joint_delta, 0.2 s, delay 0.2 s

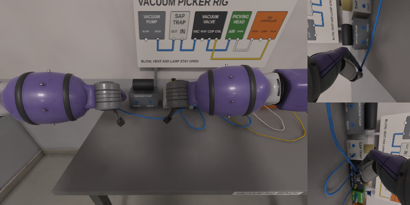R joints 140 30 -108 105 39 -88 43, 639 -159 110, 30 -71 -64, 94 35 4, 3, tips 14 34 125, 16 57 126, 7 45 62, -11 43 56. L joints 137 41 -104 110 34 -81 34, 642 197 109, 38 67 -64, -88 46 -4, 2, tips 14 -35 123, 16 -60 125, 6 -45 62, -10 -44 56. Torso joints 275. Base. Head 0 31. Camera 215 0 380, 86 0 -52, 0 -100 0

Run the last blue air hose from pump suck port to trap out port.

R500514500513488533480497t502511497i501490497m500500501r500500500 L497501502503495528484498t501493498i501507498m500500500r500500500
